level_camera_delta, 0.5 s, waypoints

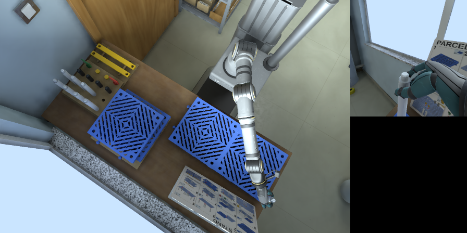R 432 1095 -147, 62 74 -27, -25 -14 -96, 20, tips 19 20 106, 20 54 104, 1 50 101. Base. Camera 1264, 0 98 22, 100 1 0

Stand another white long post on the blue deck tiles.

R500443503500500500528t495490498i498516501m501518504 B500500500
